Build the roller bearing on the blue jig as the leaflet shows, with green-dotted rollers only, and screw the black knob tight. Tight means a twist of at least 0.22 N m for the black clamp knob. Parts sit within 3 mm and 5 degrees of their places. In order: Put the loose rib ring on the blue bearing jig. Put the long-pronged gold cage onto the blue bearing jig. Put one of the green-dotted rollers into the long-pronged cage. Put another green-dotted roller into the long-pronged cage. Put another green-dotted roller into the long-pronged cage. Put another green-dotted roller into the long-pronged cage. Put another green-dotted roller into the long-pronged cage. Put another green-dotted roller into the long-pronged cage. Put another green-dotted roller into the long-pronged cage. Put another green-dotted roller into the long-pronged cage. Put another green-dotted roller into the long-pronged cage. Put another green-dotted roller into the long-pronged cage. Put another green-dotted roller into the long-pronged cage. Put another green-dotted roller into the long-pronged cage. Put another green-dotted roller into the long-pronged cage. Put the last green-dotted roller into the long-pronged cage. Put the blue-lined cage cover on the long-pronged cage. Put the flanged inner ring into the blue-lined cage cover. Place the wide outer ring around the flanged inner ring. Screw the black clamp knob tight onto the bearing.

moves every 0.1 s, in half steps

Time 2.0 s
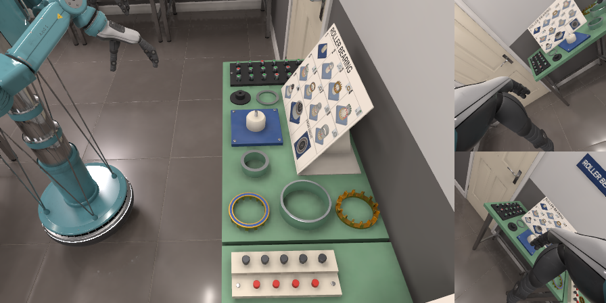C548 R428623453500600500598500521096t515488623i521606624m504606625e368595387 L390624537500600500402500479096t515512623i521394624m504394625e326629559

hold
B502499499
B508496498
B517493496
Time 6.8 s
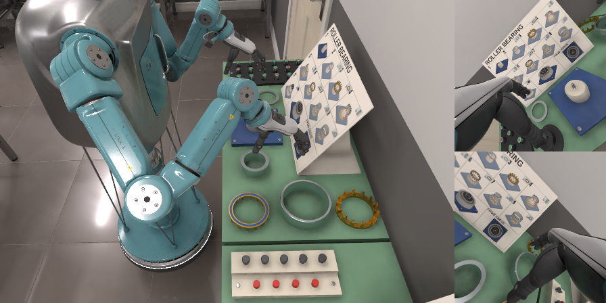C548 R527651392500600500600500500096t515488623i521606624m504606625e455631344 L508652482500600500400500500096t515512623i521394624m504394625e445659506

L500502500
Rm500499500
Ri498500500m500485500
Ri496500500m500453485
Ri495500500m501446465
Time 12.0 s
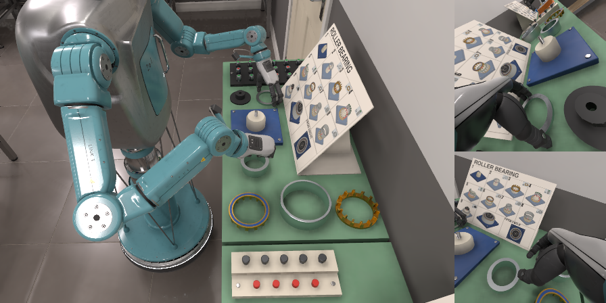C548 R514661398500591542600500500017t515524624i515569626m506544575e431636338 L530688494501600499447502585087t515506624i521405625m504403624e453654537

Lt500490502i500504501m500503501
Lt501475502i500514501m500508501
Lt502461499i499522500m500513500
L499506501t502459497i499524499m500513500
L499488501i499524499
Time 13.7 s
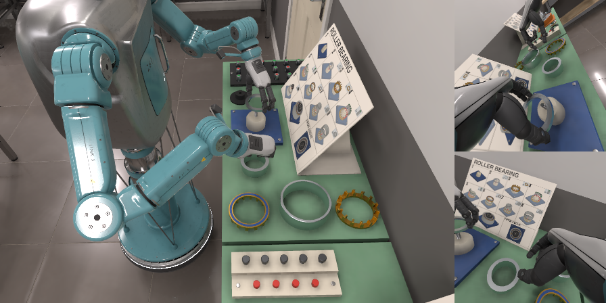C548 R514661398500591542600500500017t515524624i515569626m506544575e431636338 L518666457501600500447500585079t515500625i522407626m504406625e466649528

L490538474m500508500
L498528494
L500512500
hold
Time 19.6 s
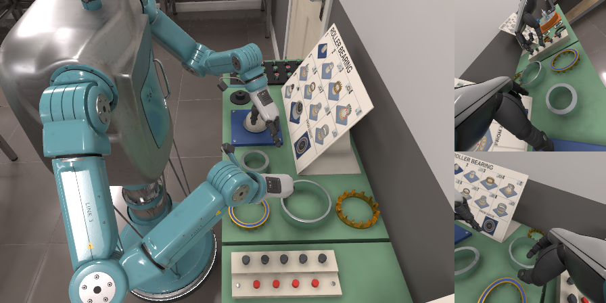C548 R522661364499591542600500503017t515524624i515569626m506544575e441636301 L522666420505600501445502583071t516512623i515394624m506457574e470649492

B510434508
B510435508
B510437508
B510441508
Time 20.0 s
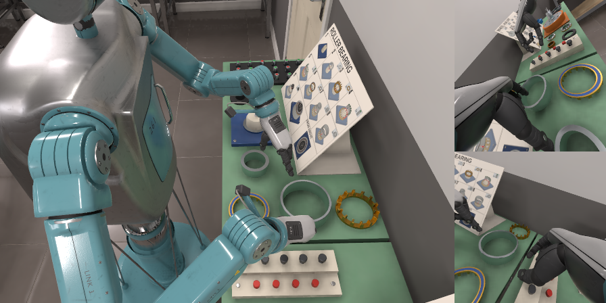C548 R529661338497591542600500506017t515524624i515569626m506544575e449636273 L528666393505600502443501582071t516512623i515394624m506457574e473649465

B509447507
B507454506
B505462505
B504471504
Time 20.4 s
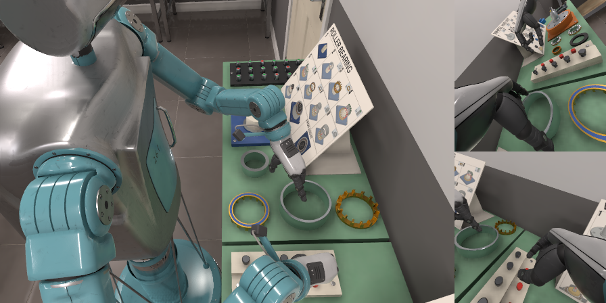C548 R534661319497590542600500508017t515524624i515569626m506544575e456636253 L532666375505600502441501581071t516512623i515394624m506457574e476649445

B503481502
B502491501
hold
hold
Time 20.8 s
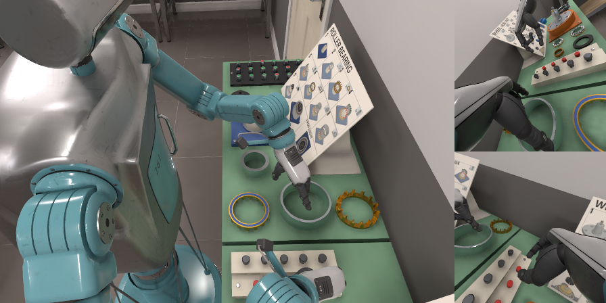C548 R536661315496590542600500508017t515524624i515569626m506544575e458636248 L534666370505600502441501580071t516512623i515394624m506457574e477649440

hold
hold
hold
hold
hold
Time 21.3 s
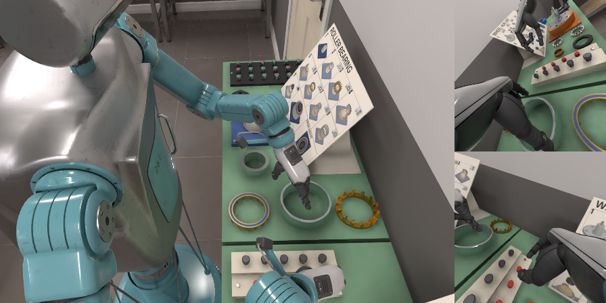C548 R536661315496591542600500508017t515524624i515569626m506544575e458636248 L533666370505600502441501580071t516512623i515394624m506457574e477649440

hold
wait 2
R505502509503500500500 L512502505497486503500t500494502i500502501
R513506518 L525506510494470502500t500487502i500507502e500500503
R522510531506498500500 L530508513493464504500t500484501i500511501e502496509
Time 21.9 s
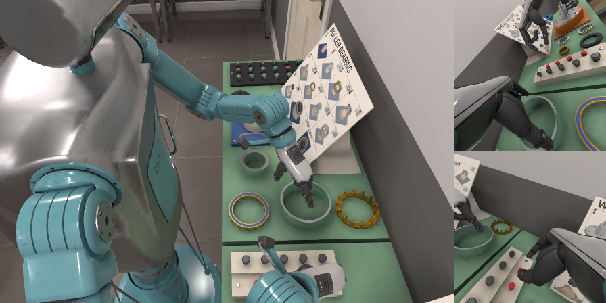C548 R537661317496590543600500508017t515524624i515569626m506544575e459637249 L536666371503600500433502574064t516506624i515397625m506457574e477649440

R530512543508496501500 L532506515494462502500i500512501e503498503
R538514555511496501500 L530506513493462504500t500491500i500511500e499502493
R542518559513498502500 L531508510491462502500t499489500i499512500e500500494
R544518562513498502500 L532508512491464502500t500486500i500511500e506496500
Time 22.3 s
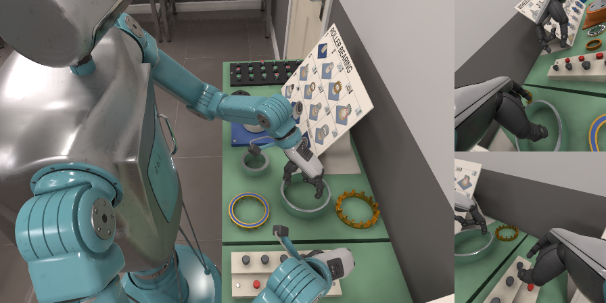C548 R544664327494586550599501511017t515524624i515569626m506544575e466643258 L542668374501600495415503553041t515491625i515413626m506457574e478648440

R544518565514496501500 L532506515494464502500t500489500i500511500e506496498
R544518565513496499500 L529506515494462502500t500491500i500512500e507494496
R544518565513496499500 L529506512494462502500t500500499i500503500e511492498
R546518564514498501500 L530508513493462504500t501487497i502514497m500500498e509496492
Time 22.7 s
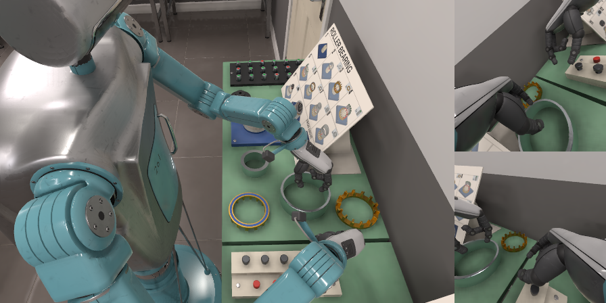C548 R553668341492581558599500514017t515524624i515569626m506544575e475648270 L548669376501600491404503528023t515479624i515426626m506457574e479647439

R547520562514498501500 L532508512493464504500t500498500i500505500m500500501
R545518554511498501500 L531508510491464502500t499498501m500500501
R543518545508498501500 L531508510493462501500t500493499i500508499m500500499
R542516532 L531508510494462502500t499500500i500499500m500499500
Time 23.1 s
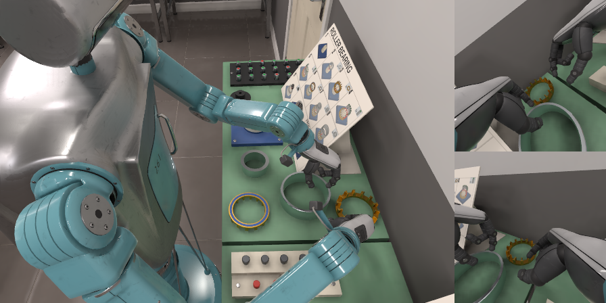C548 R563671353489576564599500516017t515524624i515569626m506544575e482649281 L555671379502599485400502501014t515474624i516433625m506457574e480647435

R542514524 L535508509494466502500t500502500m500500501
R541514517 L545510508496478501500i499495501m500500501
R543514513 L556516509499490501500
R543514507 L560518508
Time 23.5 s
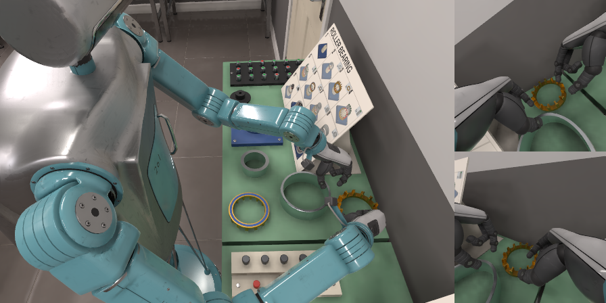C548 R572675357489576564599500516017t515524624i515569626m506544575e489646288 L564673380502598483401500484017t515475624i515431626m506456574e484645429

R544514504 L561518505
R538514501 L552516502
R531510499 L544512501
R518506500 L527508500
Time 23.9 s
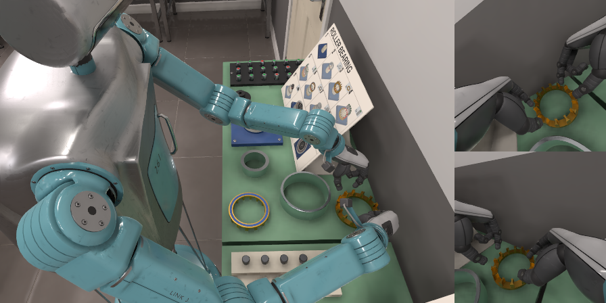C548 R580677358489576564599500516017t515524624i515569626m506544575e495643293 L575677381502599483401499484017t515475624i515431626m506456574e489640425

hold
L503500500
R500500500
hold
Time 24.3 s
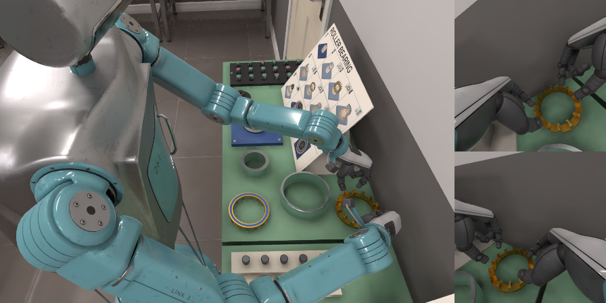C548 R581678357490576564599500516017t515524624i515569626m506544575e495642294 L577677381502598483401500484017t515475624i515431626m506456574e490639425

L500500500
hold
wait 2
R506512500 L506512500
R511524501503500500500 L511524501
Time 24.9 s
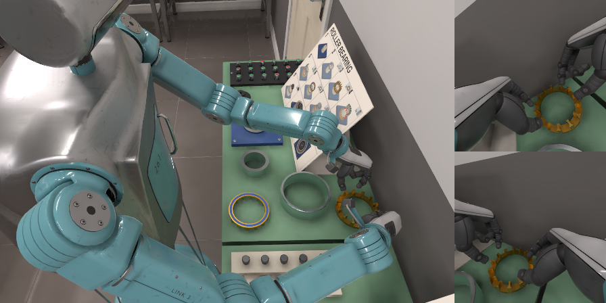C548 R581678357490576564599500516017t515524624i515569626m506544575e495642294 L577678381502598483401500484017t515475624i515431626m506456574e490639424

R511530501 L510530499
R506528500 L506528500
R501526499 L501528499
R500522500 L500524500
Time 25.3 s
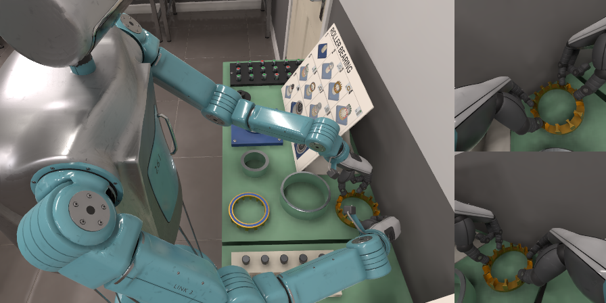C548 R583684357490575565599500516017t515525624i515569626m506544575e496642297 L579684381502599483401500484017t515475624i515431626m506456574e490639423

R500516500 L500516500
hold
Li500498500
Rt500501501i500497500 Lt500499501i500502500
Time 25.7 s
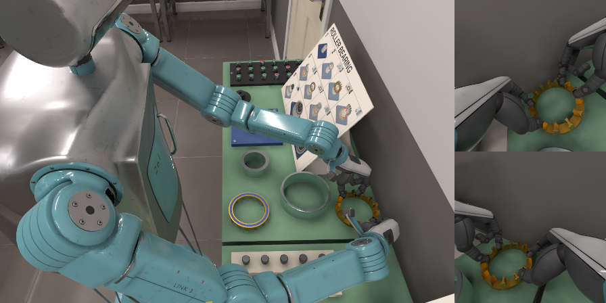C548 R583686357490575565599500515016t515525624i515568625m506544575e496642298 L579686381503598483401500484015t515474624i515433625m506457574e490639423

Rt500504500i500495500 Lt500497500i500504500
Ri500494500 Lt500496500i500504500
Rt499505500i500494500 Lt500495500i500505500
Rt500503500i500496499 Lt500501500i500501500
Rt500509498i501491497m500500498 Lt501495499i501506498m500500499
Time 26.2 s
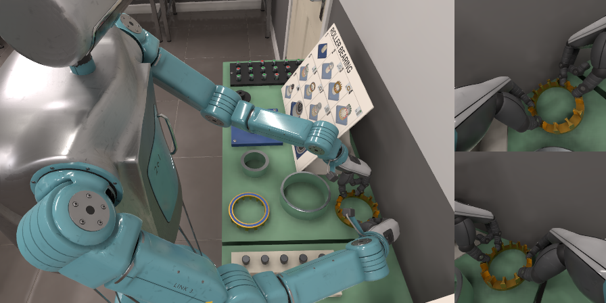C548 R583686358490575565599500515011t516528625i515564626m506544574e496642298 L579686381502599483401500484011t515472624i515436626m506457574e490639423

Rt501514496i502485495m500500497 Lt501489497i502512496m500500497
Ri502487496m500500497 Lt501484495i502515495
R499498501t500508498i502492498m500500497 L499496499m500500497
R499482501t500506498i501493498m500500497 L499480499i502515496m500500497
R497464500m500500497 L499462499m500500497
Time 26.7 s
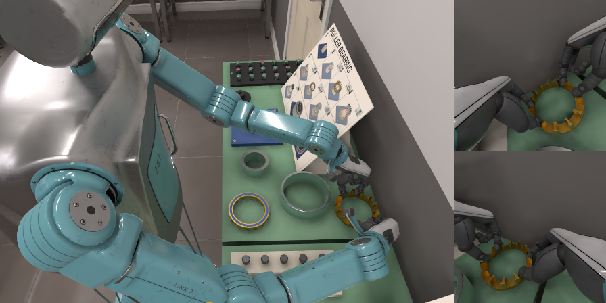C548 R582685358490575565599500515010t516528624i516563626m506544570e496642297 L579685381502599483401499484009t515471624i515437625m506456570e490639423

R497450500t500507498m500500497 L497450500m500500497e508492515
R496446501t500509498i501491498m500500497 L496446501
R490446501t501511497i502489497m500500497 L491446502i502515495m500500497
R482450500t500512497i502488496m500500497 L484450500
